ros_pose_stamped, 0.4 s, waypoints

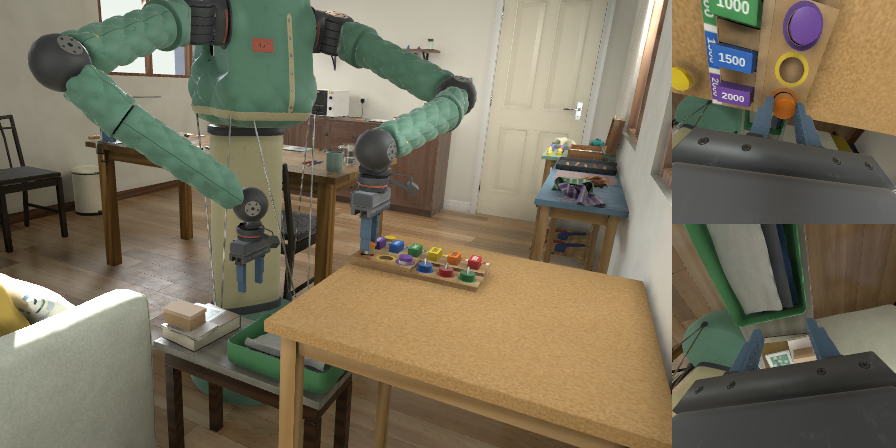R 567 -224 641, 0 0 -100, 56 -83 0, 60. L 817 -35 808, 0 0 -100, 57 -82 0, 29. Base. Camera 1693 -609 1151, -84 47 -28, 47 88 5
right_pose: {position: {x: 0.5666, y: -0.2239, z: 0.6407}, orientation: {x: -0.955, y: -0.296, z: -0.001, w: 0.001}}
right_gripper: {position: 0.0597}
left_pose: {position: {x: 0.8172, y: -0.0349, z: 0.8077}, orientation: {x: 0.955, y: 0.298, z: 0.001, w: 0.001}}
left_gripper: {position: 0.0289}
base: {forward: 0.0000, left: 0.0000, turn_left: 0.000}

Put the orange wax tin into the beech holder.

right_pose: {position: {x: 0.5666, y: -0.2240, z: 0.6406}, orientation: {x: -0.955, y: -0.296, z: -0.001, w: 0.001}}
left_pose: {position: {x: 0.8163, y: -0.0353, z: 0.8039}, orientation: {x: 0.955, y: 0.298, z: 0.001, w: 0.001}}
left_gripper: {position: 0.0240}
